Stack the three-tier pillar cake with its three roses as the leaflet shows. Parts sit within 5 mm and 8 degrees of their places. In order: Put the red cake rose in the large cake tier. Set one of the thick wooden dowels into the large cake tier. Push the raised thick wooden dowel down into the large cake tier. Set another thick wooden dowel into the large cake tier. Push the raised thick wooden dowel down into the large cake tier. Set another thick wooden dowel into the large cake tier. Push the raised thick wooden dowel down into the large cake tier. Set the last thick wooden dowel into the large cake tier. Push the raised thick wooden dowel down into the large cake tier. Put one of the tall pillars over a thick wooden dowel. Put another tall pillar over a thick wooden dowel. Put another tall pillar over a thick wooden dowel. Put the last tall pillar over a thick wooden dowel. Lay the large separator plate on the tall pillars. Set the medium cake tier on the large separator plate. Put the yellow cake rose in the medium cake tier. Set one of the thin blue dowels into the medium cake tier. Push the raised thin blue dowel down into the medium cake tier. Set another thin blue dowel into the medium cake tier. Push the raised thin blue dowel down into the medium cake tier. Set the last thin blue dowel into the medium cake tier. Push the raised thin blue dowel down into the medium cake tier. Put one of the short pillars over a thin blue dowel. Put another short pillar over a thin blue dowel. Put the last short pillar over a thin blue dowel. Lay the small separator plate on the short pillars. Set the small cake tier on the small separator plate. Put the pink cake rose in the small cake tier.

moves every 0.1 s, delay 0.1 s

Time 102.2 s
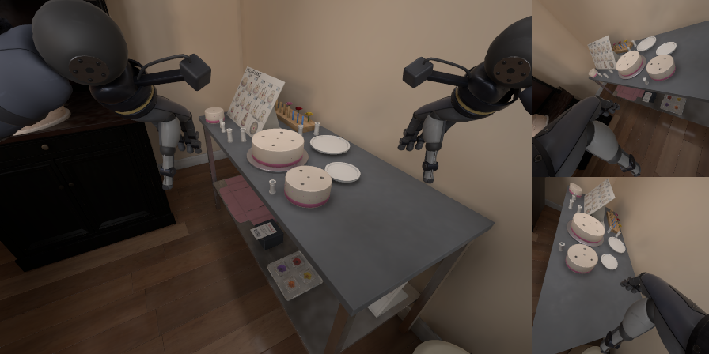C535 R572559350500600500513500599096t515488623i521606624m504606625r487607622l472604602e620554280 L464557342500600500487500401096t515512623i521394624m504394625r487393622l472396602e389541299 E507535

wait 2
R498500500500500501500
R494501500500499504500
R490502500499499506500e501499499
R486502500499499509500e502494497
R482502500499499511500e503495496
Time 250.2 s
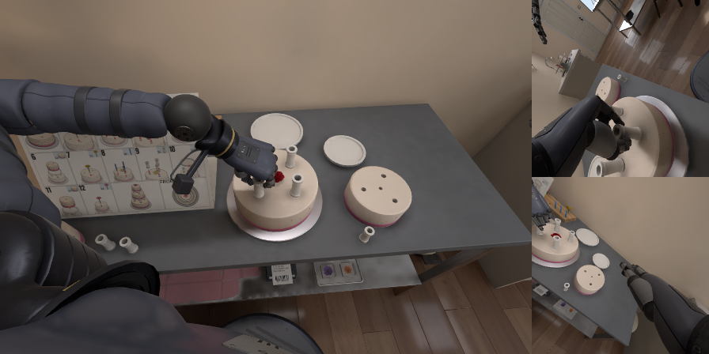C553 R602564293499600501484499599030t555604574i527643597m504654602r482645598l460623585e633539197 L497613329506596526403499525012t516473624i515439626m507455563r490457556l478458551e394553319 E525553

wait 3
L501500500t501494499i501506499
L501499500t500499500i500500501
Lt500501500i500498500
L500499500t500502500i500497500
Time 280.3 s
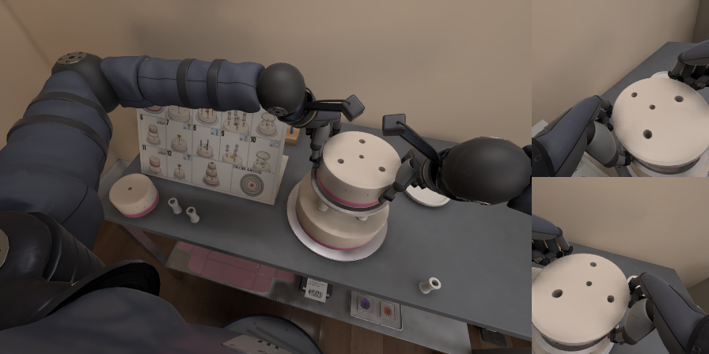C553 R562600321480597514560501580045t510507624i512588625m506544571r490540563l479539557e624537251 L534600341521597485442500418044t510493624i512412625m506456570r490460562l478460557e429557339 E525553

Le502500501
L503500495
hold
Rm500500499r500501499l500501499 L503499496i503504501
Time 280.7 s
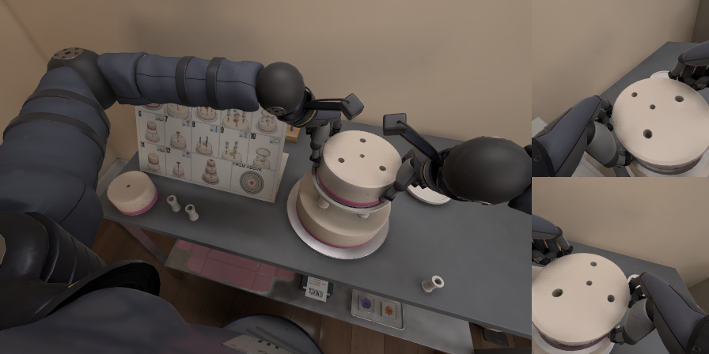C553 R562599321480597514560501580044t510507624i512589625m506544571r490540563l479539557e624536251 L534599341522596484442500418044t510493624i512412625m506456570r490460562l478460557e429555340 E525553

R500498499t505501501i503497501m500499500r500501500l500501500 L499499498t505499501i503503501m500500501r500500501
R505497495t505499501i503499501m500500502r500500502l500500502 L495498501t505501501i503500501m500500503r500500502l500500501
R509494492t504497500i503501500m500500504l500500502 L492497504500502500500t504502500i503499500m500500504l500501503
R514490490500498500500i501502500 L488494507i501498500r500500502
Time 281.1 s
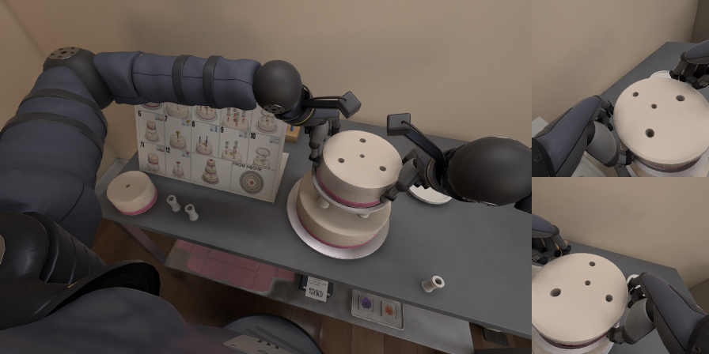C553 R563598320480597514559501581044t513506624i514588626m506543571r490541563l478540557e625536249 L533598341522596484441500419045t513494625i514413625m506456571r490460563l478460557e427555339 E525553

R521480485500494500500r500500502l500500501 L481485508501503502500r500500502l500500501
R528470481500489500500t500499500 L475476507502506503500l501500500
R533464478500486500500 L468469505504509504500
R535463476500484500500e511499436 L463468504505511505500
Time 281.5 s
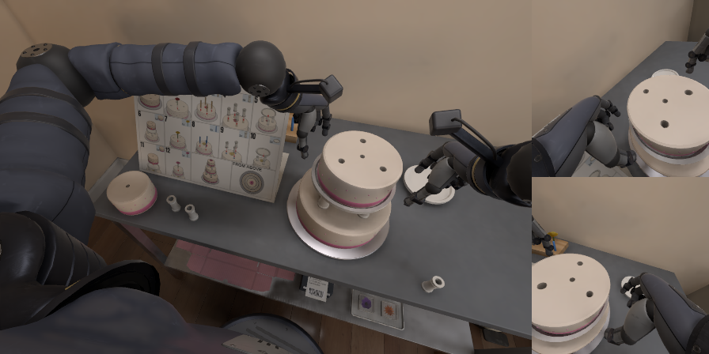C553 R572590314478597512552501586048t515504624i515590626m506544574r490540566l478539559e631535234 L526593344519597484437499422047t515495624i515411625m506456574r491460566l478461559e420552336 E525553

R536464476500483500500 L461468504505512505500
R536466477500482500500 L460470505505512506500
R538467477500483500500 L460471504505512506500
R538468477500484500500 L460471504505512505500
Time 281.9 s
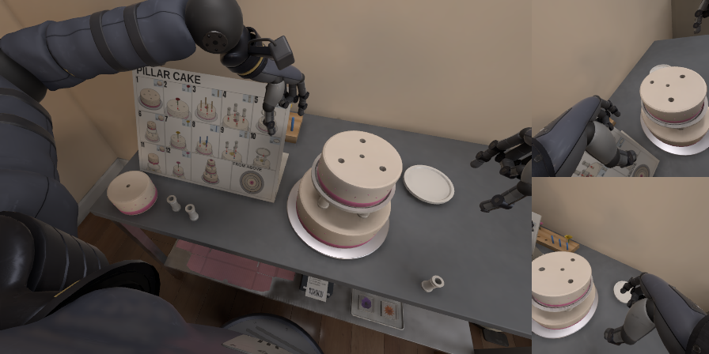C553 R587575304476597507530500595048t515503624i515590626m506544574r490540566l478539559e635537208 L509579347509599489425500434047t515495624i515411625m506456574r491460566l479461559e407547329 E525553

R532475479500487499500 L459472503505512504500
R524483483499491499500 L460473503505511504500
R513491491499495500500 L465480503504508503500
R505497498 L473487503503506502500
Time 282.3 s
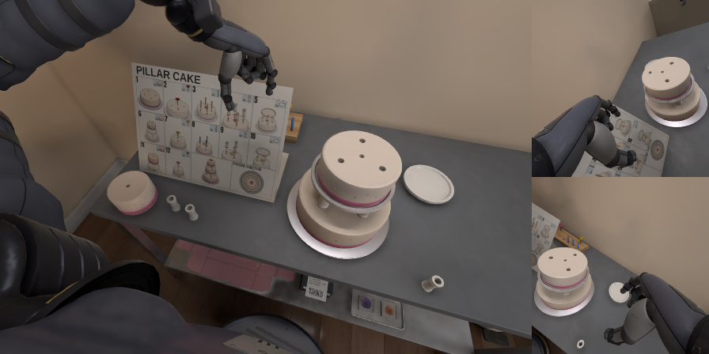C553 R601564295475597503512500599048t515503624i515590626m506544574r490540566l478539559e634542196 L492567348502600496415500447047t515495624i515411625m506456574r491460566l479461559e396546321 E525553

L485494502
hold
R500501500 L500500500500500501500
hold
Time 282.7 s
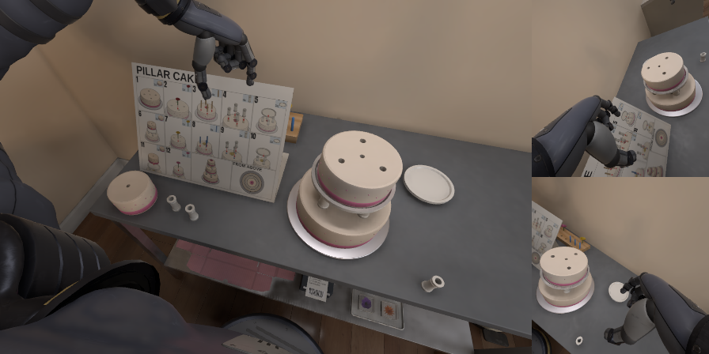C553 R602563294475597502510500600048t515504624i515590626m506544574r490540566l478539559e634542195 L484564349500600499412500452047t515495624i515411625m506456574r491460566l479461559e392546317 E525553

hold
hold
Ri500501500
Rt500496500i502505500m499501511
Rt500491500i505511500m499511533
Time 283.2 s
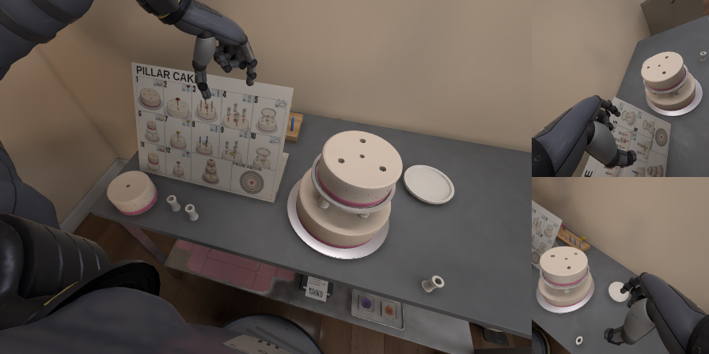C553 R602564294475597502510501599048t515504624i515590626m506544574r490540566l478539559e634542195 L484564349500600499412499452047t515495624i515411625m506456574r491460566l479461559e392546317 E525553

Rt500487499i506514499m499541547
Rt500488499i507511499m501555538
Rm501547519
Rm501529503
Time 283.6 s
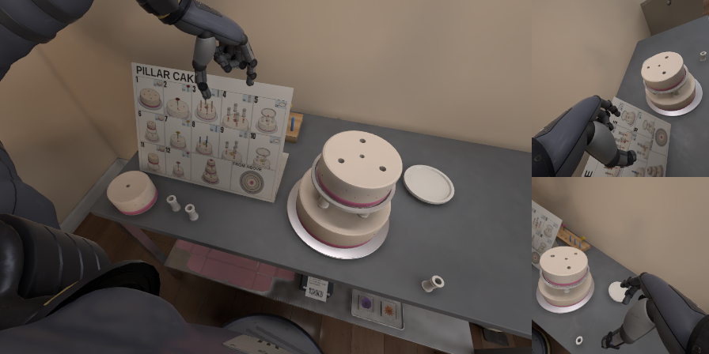C553 R602564294475597502510501599085t515491624i521605625m505577622r490540566l478539559e634542195 L484564349500600499412499452047t515495624i515411625m506456574r491460566l479461559e392546317 E525553

hold
hold
hold
B500500504
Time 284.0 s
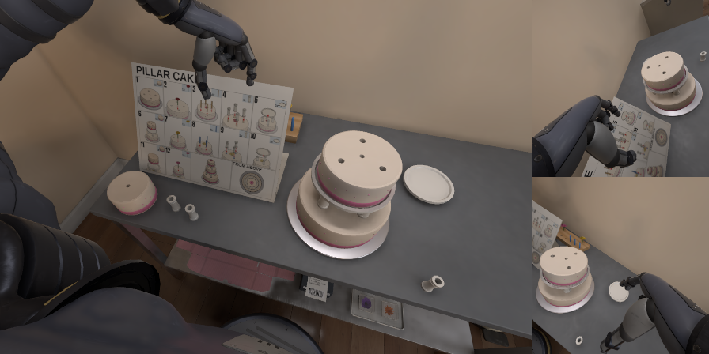C553 R602564294475597502510501599096t515488623i524605625m506606625r490540566l478539559e634542195 L484564349500600499412499452047t515495624i515411625m506456574r491460566l479461559e392546317 E525553

B500500513
B500500527
B500500540
R498499501 L498500500 B500500551
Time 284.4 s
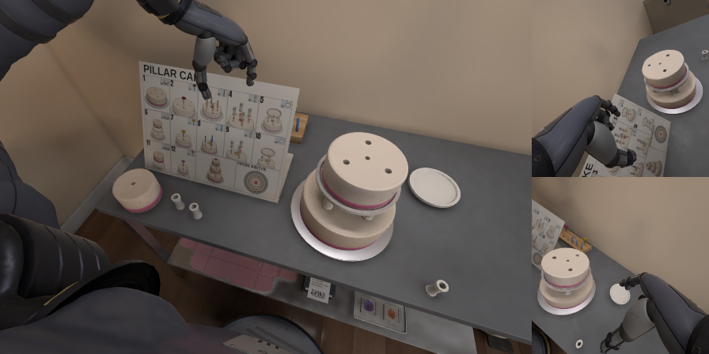C553 R602564294475597502510500599096t515488623i524605625m506606625r490540566l478539559e633542195 L484564349499600499412499452047t515495624i515411625m506456574r491460566l479461559e392546317 E525553

L498500500 B500500559
R499500501 B500500567
L499500500 B500500573
B500500577
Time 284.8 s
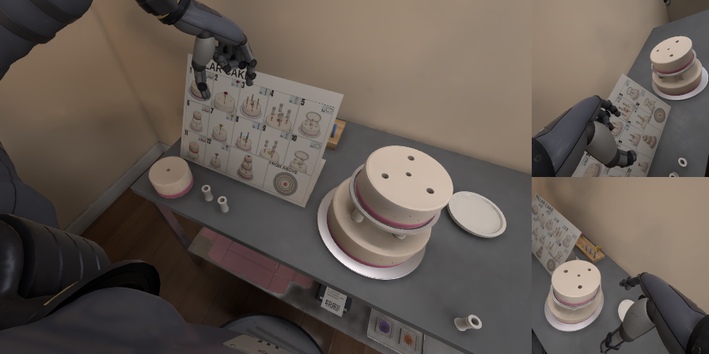C553 R602564294475597502510500599096t515488623i524605625m506606625r490540566l478539559e634542195 L484564349500600499412499452047t515495624i515411625m506456574r491460566l479461559e392546317 E525553

B500500578
B500500577
B500500575
B500500570
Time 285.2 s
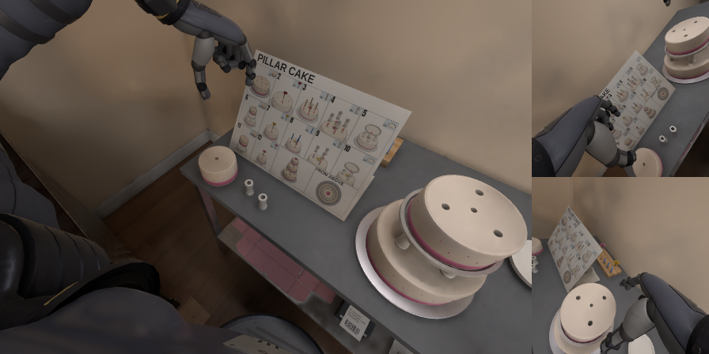C553 R602564294475597502510501599096t515488623i524605625m506606625r490540566l478539559e634542195 L484564349500600499412499452047t515495624i515411625m506456574r491460566l479461559e392546317 E525553

B500500563
B500500555
B500500545
R501500499 B500500533
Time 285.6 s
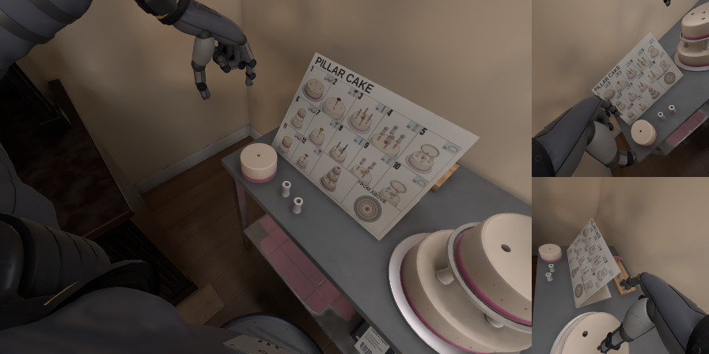C553 R602564294475597502510501599096t515488623i524605625m506606625r490540566l478539559e634542195 L484564349500600499412499452047t515495624i515411625m506456574r491460566l479461559e392546317 E525553

L501500499 B500500520
L502500499 B500500509
R501500498 L502500500
hold
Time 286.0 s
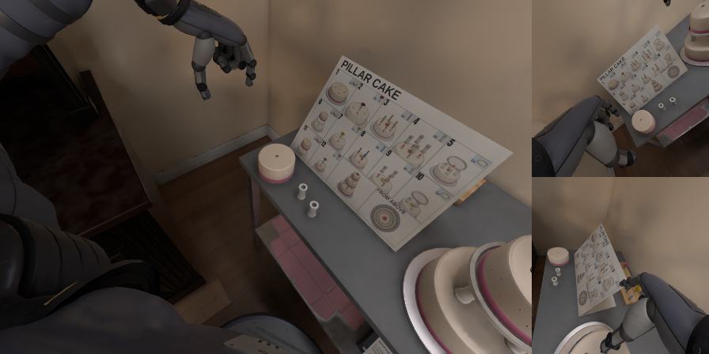C553 R602564294475597502510501599096t515488623i524605625m506606625r490540566l478539559e634542195 L484564349500600499412499452047t515495624i515411625m506456574r491460566l479461559e392546317 E525553

hold
hold
hold
E495500
E476499
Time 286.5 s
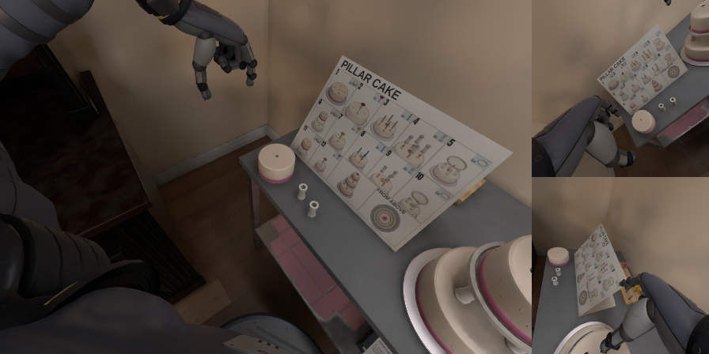C553 R602564294475597502510501600096t515488623i524605625m506606625r490540566l478539559e634542195 L484564349500600499412499452047t515495624i515411625m506456574r491460566l479461559e392546317 E525553

E446497
E412494
E383492
E364491
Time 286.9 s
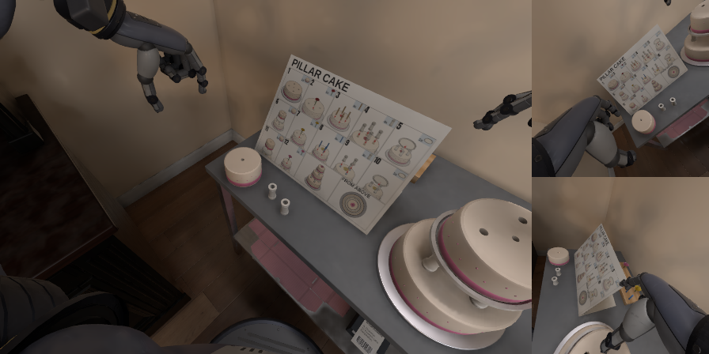C552 R584564316475597496486501599096t515488623i524605625m506606625r490540566l478539559e639542228 L456564342500600499426499432047t515495624i515411625m506456574r491460566l479461559e375546288 E511552

E358491
E366491
E387492
E419494
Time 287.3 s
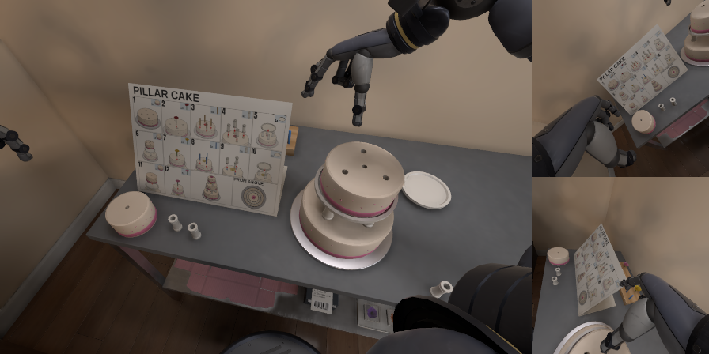C550 R523565348482597483433501575096t515488623i524605625m506606625r490540566l478539559e617543305 L403565298500600499476499403047t515495624i515411625m506456574r491460566l479461559e364547209 E478550

hold
hold
hold
hold
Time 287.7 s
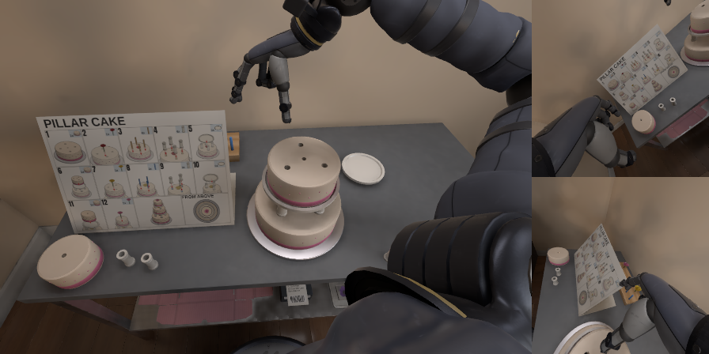C549 R498565350486597479419501559096t515488623i524605625m506606625r490540566l478539559e599543327 L391565276501600499497499400047t515495624i515411625m506456574r491460566l479461559e372547180 E465549

hold
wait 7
R507503510501499499500t500508501i500496501m500497500
R512507522502498498500t500516501i500488500m500488500
R508514534503497498500t500515501i500489500m500488500
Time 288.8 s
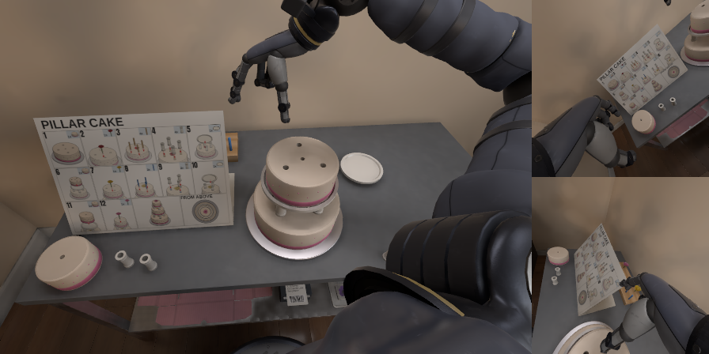C549 R498565351486597480418501558096t515489623i524603625m506605625r490540566l478539559e599544328 L390565275501600499498499400047t515495624i515411625m506456574r491460566l479461559e372547180 E465549

R500519542505496497500t500513500i500493499m500488500
R493523545506495496500t500506500i500491499m500488500
R488525545506494496500t500505500i500495500m500495500
R484525543507494497500i500495500m500495500e476497517
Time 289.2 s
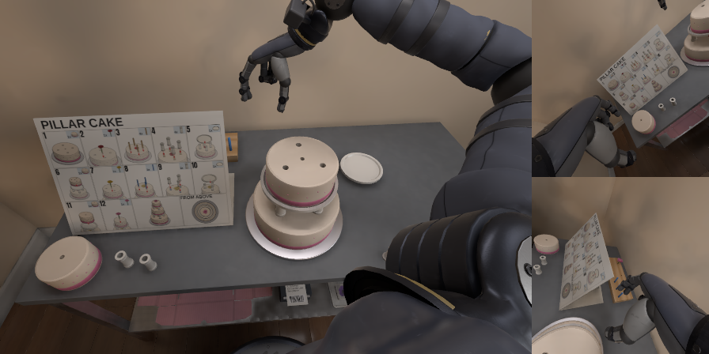C549 R499573368492599485415501553069t515507624i524590625m506590625r490540566l478539559e595544331 L390565275500600499498499400047t515495624i515411625m506456574r491460566l479461559e372547180 E465549

R482525541508494497500t500504500i500500501m500499500r500500499l501500500e473495517
R481526540508494496500t500504500i500499500r500500498l501500499
R479527539508494496500t500502500i500499500m500499500r500500499l501500500
R477528538508494497500t500501500i500498500r500500499l500500499
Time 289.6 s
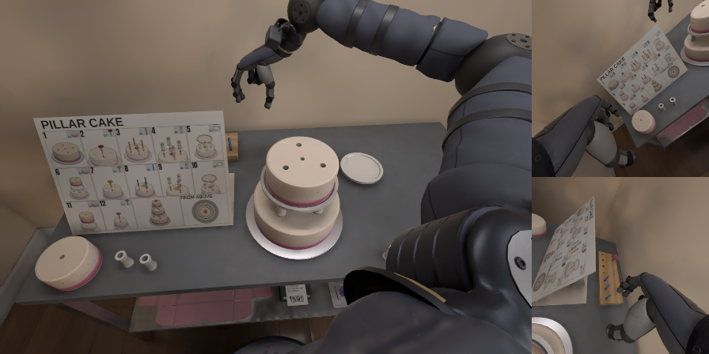C549 R493584386498600494411501545061t515511624i524586626m506586625r490540565l479539559e583543339 L390565275500600499498499400047t515495624i515411625m506456574r491460566l479461559e372547180 E465549

R476528537508494498500t500498500i500499500m500498500r500500501l500500501
R475529535508494498500
R473529533508494498500e459508513
R471531531508494498500e457511511
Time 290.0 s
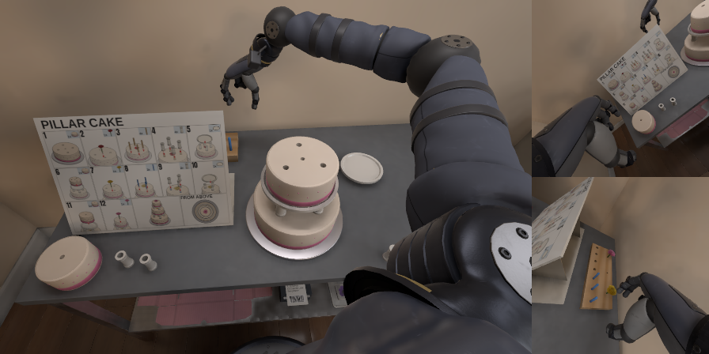C549 R483596403503600505407501537059t515510624i523584626m506584625r490540566l479539559e568546345 L390565275500600499498499400047t515495624i515411625m506456574r491460566l479461559e372547180 E465549

R470532529508495498500
R468535523508495498500
R468534518507495499500
R471530509505496499500
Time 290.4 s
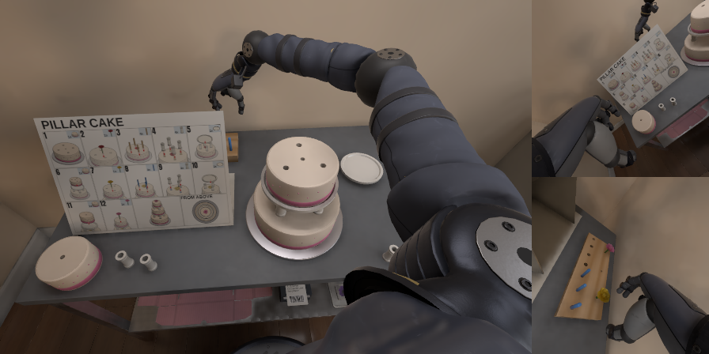C549 R471610415505599516404501529060t515510624i523584626m506584625r490540566l479539560e549553349 L390565275500600499498499400047t515495624i515411625m506456574r491460566l479461559e372547180 E465549

R477523501504498499500
R487512498503499500500
R496504498
hold
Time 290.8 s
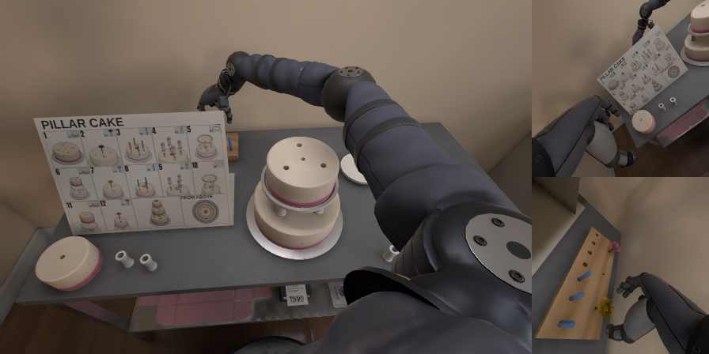C549 R462620418506597522403501525060t515510624i523584626m506584625r490540566l479539560e538559349 L390566275501600499498499400047t515495624i515411625m506456574r491460566l479461559e372547180 E465549

hold
hold
hold
hold
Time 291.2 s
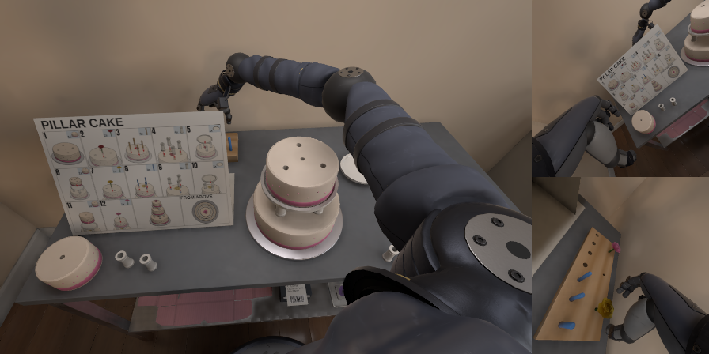C549 R461620417506597522403500525060t515510624i523584626m506584625r490540566l479539560e538560349 L390565275501600499498499400047t515495624i515411625m506456574r491460566l479461559e372547180 E465549

R500510501t500504500i500497500m500496500
R500521501t500505500i500496500m500495500
R499527500i500496500m500495500
R500524501t500504500i500495500m500495500
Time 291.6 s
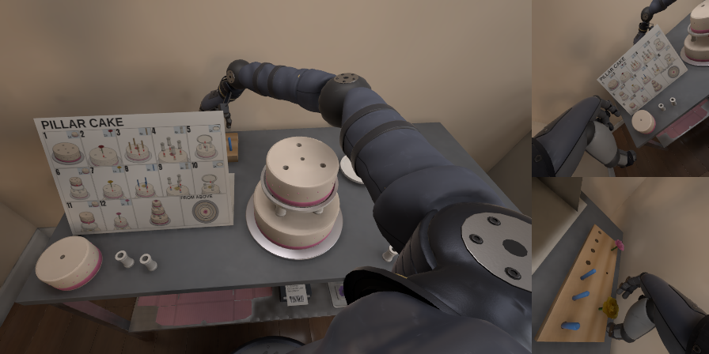C549 R461626418506597522403500525053t515513624i523581626m506580625r490540566l479539560e537562349 L390565275501600499498499400047t515495624i515411625m506456574r491460566l479461559e372547180 E465549

R500515500t500504500i500495500m500495500
Rt500504500i500495500m500495500
Rt500504500i500495500m500495500
Rt500504500i500494500m500495500
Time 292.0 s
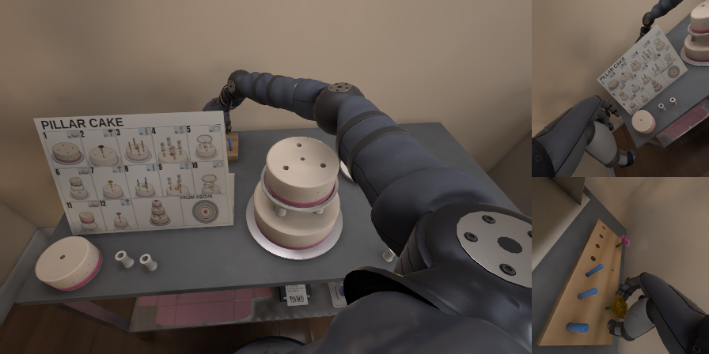C549 R461631418506597522403500525043t515518624i523576626m506574625r490540566l479539560e535566348 L390565275501600499498499400047t515495624i515411625m506456574r491460566l479461559e372547180 E465549

Rt500504500i500494500m500495500
Rt500504500i500494500m500495500
Rt500504500i500494500m500495500
Rt500504500i500494500m500495500
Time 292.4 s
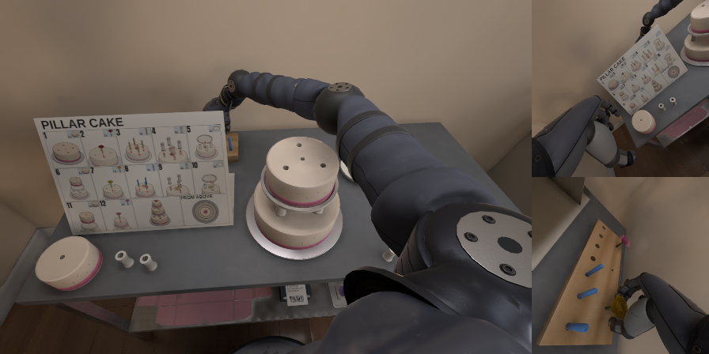C549 R461631418506597522403500525031t515522624i523569626m506568625r490540566l479539560e535566348 L390565275501600499498499400047t515495624i515411625m506456574r491460566l479461559e372547180 E465549

Rt500504500i500494500m500495500
Rt500505500i500494500m500495500
Rt499500500i500499500m500495500
Rm500495500
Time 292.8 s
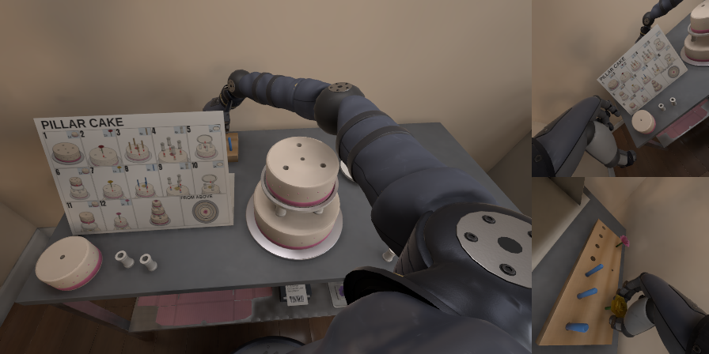C549 R461631418506597522403500525023t515525625i524563626m506562625r490540566l479539560e535566348 L390565275501600499498499400047t515495624i515411625m506456574r491460566l479461559e372547180 E465549

Rm500495500
Rt501501500m500495500
Rm500495500
Rm500494500
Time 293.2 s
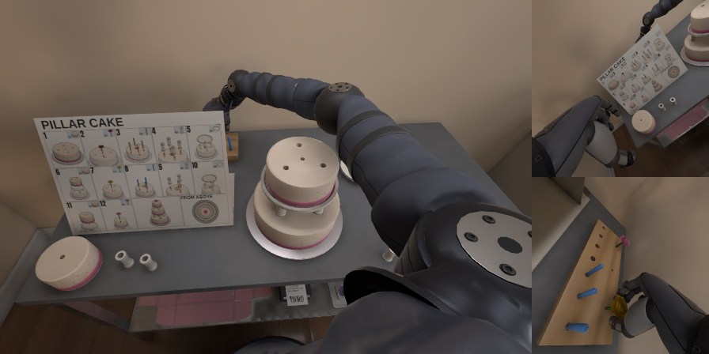C549 R461631418506597522403500525021t515524625i524564626m506557626r490540566l479539560e535566348 L390565275501600499498499400047t515495624i515411625m506456574r491460566l479461559e372547180 E465549

Rt500505499i500497499m500499499
Rt500506499r500500498l500500499
Rt500507499i500496499m500500499l500500498
Rr500500497
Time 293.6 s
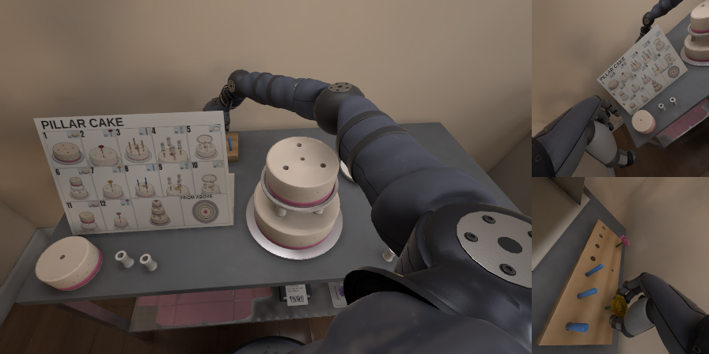C549 R461631418506597522403500525018t515526624i524563625m506555625r490540565l479539559e535566348 L390565275501600499498499400047t515495624i515411625m506456574r491460566l479461559e372547180 E465549

R500498500t500504500l500500498
R500488500e503489501
R500475500
R501463498500497500500
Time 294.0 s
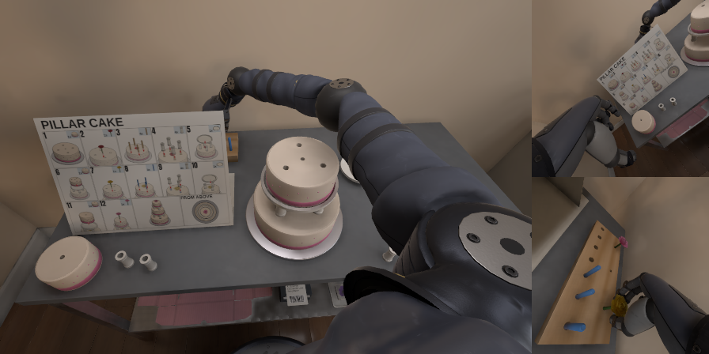C549 R461628418506597522403500525017t514526625i524562625m506555625r490540563l479540557e536564348 L390565275501600499498499400047t515495624i515411625m506456574r491460566l479461559e372547180 E465549

R503456495500494500500
R509454490500491500500t501504499
R515455483499488500500i499498500
R520459476499485500500t501503499e534481499
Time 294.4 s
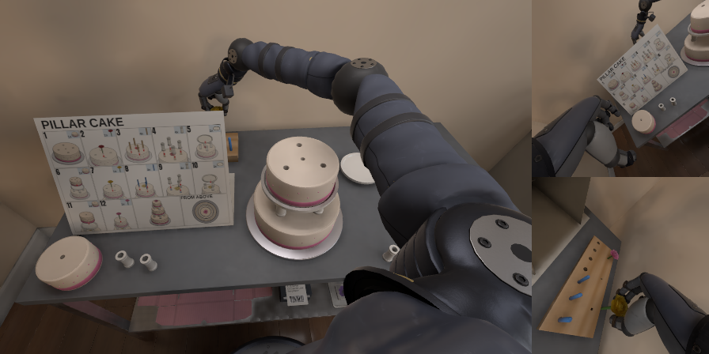C549 R463610415503597523401500515017t514526625i524562625m506554625r490540563l479540557e542556349 L390565275501600499498499400047t515495624i515411625m506456574r491460566l479461559e372547180 E465549

R523462471500483500500t501504499e536483498
R525467469500482500500i500496499e537488495
R525470468499482500500e535492493
R525474468499482500500e531494493
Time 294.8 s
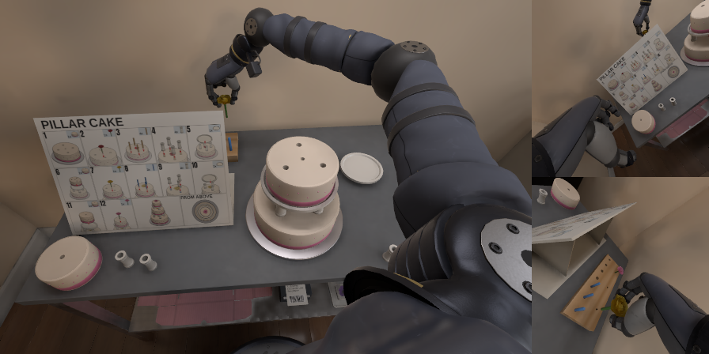C549 R473594403498597523400500490017t515526624i524563626m506554625r490540563l479540557e557549348 L390565275501600499498499400047t515495624i515411625m506456574r491460566l479461559e372547180 E465549

R526476468499482500500e529495492
R526479467499481500500e528497491
R526479467499481500500
R526481467499482499500
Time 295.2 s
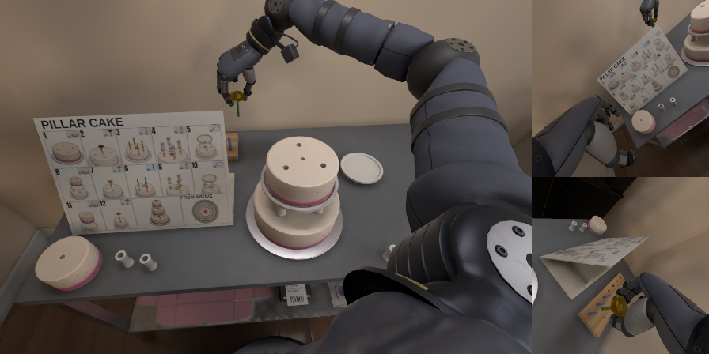C549 R483584389491597522407500464017t515526624i524562626m506554625r490540563l479540557e571547345 L390565275501600499498499400047t515495624i515411625m506456574r491460566l479461559e372547180 E465549

R527483467499482499500
R527484466499482500500
R528485465499482500500
R529485464499481500500e520498489
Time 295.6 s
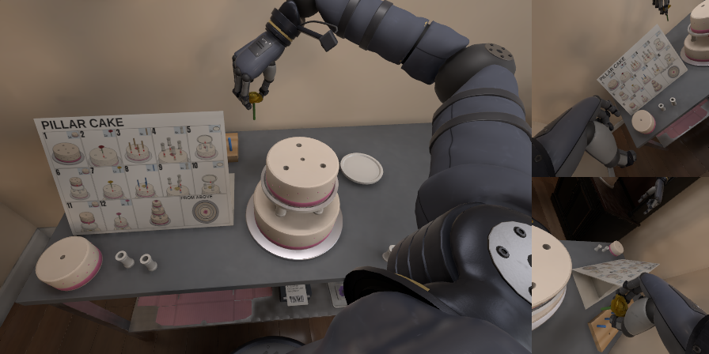C549 R495577374486597519419500441017t515526624i524562626m506554625r490540563l479540557e581547340 L390566275501600499498499400047t515495624i515411625m506456574r491460566l479461559e372547180 E465549

R530487463499481499500e520498488
R530489461499482499500e522500486
R531492460499483500500
R532496460499484500500
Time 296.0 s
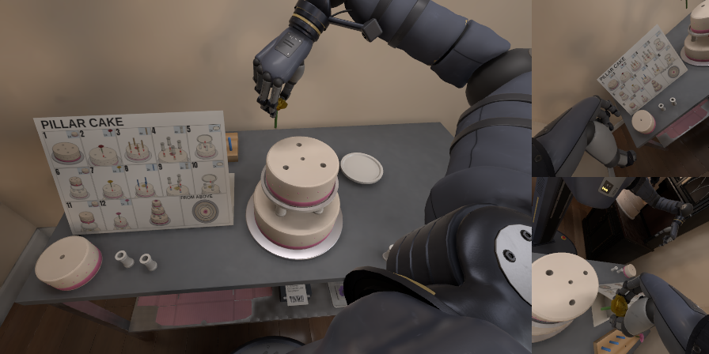C549 R507571358482597515437501422017t515526624i524562626m506554625r490540563l479540557e590547335 L390565275501600499498499400047t515495624i515411625m506456574r491460566l479461559e372547180 E465549

R531502462499485500500
R523510471499489499500
R514515482499492499500
R506512492
